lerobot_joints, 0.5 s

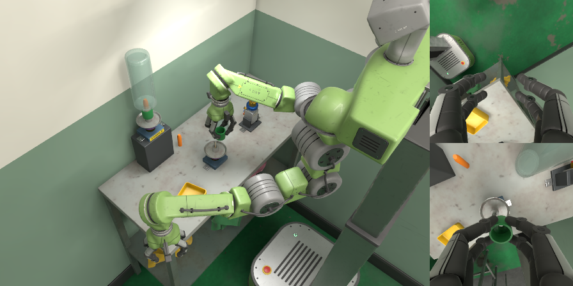R joints -38 15 70 26 121 146 -92, 480 120 170, -1 -1 -100, -31 -95 1, 10, tips 20 -12 145, 18 14 145, -18 17 146, -18 -18 146. L joints 60 -13 83 42 121 147 -63, 298 572 130, 0 0 -100, 56 83 0, 53, tips 18 35 146, 18 -34 146, -18 -34 146, -18 34 146. Torso joints 752. Base. Camera -117 832 1178, 43 -49 -76, -75 -67 1
{"right_j1.pos": -38.3, "right_j2.pos": 14.7, "right_j3.pos": 70.2, "right_j4.pos": 26.2, "right_j5.pos": 121.5, "right_j6.pos": 145.9, "right_j7.pos": -92.1, "right_grip.pos": 8, "right_thumb_x.pos": 20.1, "right_thumb_y.pos": -12.3, "right_thumb_z.pos": 145.5, "right_index_x.pos": 18.4, "right_index_y.pos": 14.0, "right_index_z.pos": 145.5, "right_middle_x.pos": -18.4, "right_middle_y.pos": 16.9, "right_middle_z.pos": 145.5, "right_ring_x.pos": -18.4, "right_ring_y.pos": -18.2, "right_ring_z.pos": 145.6, "left_j1.pos": 59.9, "left_j2.pos": -12.5, "left_j3.pos": 82.6, "left_j4.pos": 42.4, "left_j5.pos": 120.6, "left_j6.pos": 147.0, "left_j7.pos": -63.4, "left_grip.pos": 42, "left_thumb_x.pos": 18.3, "left_thumb_y.pos": 34.6, "left_thumb_z.pos": 146.1, "left_index_x.pos": 18.4, "left_index_y.pos": -34.4, "left_index_z.pos": 146.2, "left_middle_x.pos": -18.4, "left_middle_y.pos": -34.1, "left_middle_z.pos": 146.4, "left_ring_x.pos": -18.4, "left_ring_y.pos": 34.5, "left_ring_z.pos": 146.4, "t1.pos": 751.9, "forward.pos": 0.0, "left.pos": 0.0, "turn_left.pos": 0.0}

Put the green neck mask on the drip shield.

{"right_j1.pos": -39.2, "right_j2.pos": 18.8, "right_j3.pos": 62.8, "right_j4.pos": 28.2, "right_j5.pos": 125.1, "right_j6.pos": 141.5, "right_j7.pos": -87.8, "right_grip.pos": 0, "right_thumb_x.pos": 18.4, "right_thumb_y.pos": 4.9, "right_thumb_z.pos": 137.2, "right_index_x.pos": 18.4, "right_index_y.pos": -11.8, "right_index_z.pos": 132.2, "right_middle_x.pos": -18.4, "right_middle_y.pos": -9.3, "right_middle_z.pos": 133.1, "right_ring_x.pos": -18.4, "right_ring_y.pos": 8.4, "right_ring_z.pos": 133.0, "left_j1.pos": 59.9, "left_j2.pos": -12.5, "left_j3.pos": 82.6, "left_j4.pos": 42.2, "left_j5.pos": 120.5, "left_j6.pos": 147.1, "left_j7.pos": -63.4, "left_grip.pos": 43, "left_thumb_x.pos": 18.4, "left_thumb_y.pos": 35.0, "left_thumb_z.pos": 146.1, "left_index_x.pos": 18.4, "left_index_y.pos": -34.3, "left_index_z.pos": 146.2, "left_middle_x.pos": -18.4, "left_middle_y.pos": -34.5, "left_middle_z.pos": 146.4, "left_ring_x.pos": -18.4, "left_ring_y.pos": 34.3, "left_ring_z.pos": 146.4, "t1.pos": 752.1, "forward.pos": 0.0, "left.pos": -0.1, "turn_left.pos": 0.0}
